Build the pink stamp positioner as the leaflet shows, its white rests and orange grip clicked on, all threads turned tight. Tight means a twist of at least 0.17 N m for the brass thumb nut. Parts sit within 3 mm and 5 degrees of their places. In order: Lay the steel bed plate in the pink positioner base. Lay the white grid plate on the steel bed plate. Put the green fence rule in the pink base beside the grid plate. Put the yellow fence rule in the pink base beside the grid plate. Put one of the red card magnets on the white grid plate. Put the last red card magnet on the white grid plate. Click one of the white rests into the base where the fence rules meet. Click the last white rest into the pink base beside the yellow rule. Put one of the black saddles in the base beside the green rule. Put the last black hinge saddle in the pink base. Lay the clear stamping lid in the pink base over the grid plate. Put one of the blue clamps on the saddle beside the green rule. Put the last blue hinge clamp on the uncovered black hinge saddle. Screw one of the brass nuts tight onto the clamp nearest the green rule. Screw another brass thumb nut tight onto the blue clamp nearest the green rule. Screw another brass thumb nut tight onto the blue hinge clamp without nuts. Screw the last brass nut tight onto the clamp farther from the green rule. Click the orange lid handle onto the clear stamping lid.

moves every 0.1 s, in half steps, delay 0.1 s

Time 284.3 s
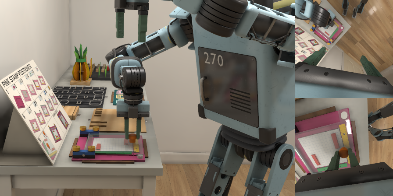C513 R492611561501600500600499506027e473555636 L490522519499600500556500417110e544499476

R498502501501500502509
hold
hold
hold
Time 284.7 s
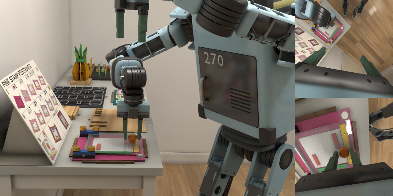C513 R492612561500600500600500506036e473555636 L490522519499600500556500417110e544499476

R503496501
R503486501500502500500
R499472503500506500500
R497462504500512500500
R495454512500524500500
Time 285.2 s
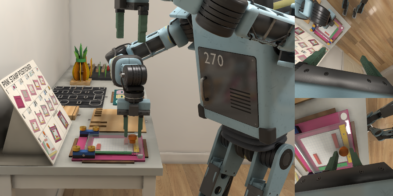C513 R492608561500600500600500504036e473554636 L490522519500600500556500417110e544499476

R491450522500536500500
R487454536500550500500e496472536
R485460546500560500540
R482466552500564500540
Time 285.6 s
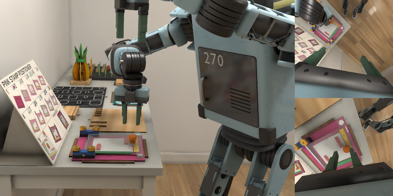C513 R490598566500600500598500478036e472550641 L490522519500600500556500417110e544499476

R480472557499564498540
R479478560500566500540
R479482560500566500540
R477482561500566500530
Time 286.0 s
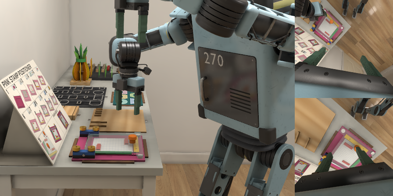C513 R486592578500600500576500435080e474544654 L490522519499600500556500417110e544499476

R477484561502564499500
R478486563502564499500
R478488563500566500500
R476490564498564501500
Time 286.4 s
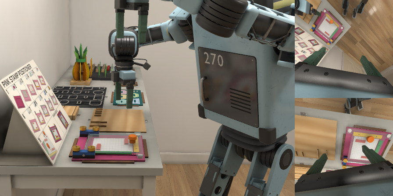C513 R481588592500600500535500406110e480535669 L489522519500600500556500417110e544499476

R477492565500560500500
R477492561500550500500
R480494553500538500500
R484498539500524500500
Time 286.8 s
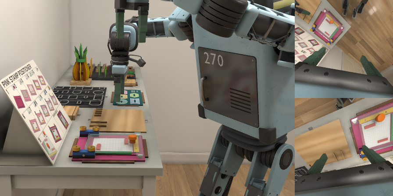C513 R476586605500600500491500400110e489524681 L490522519500600500556500417110e544499476

R490500525500512500500
R496500513
hold
R500500500
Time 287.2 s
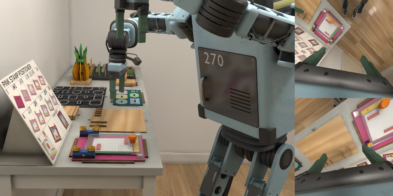C513 R473586611500600499479499402110e493518685 L490522519500600500556500417110e544499476

hold
hold
hold
hold
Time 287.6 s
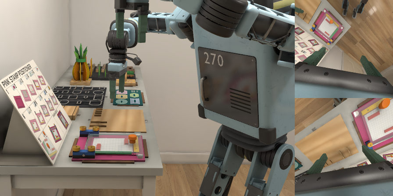C513 R473586612500600500480500402110e493518685 L489522519500600500556500417110e544499476

hold
hold
hold
hold
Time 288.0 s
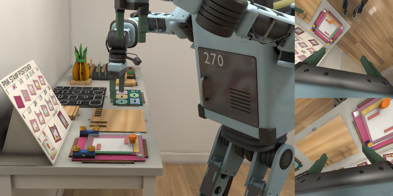C513 R473586612500600500480500402110e493518685 L490522519500600500556500417110e544499476

done
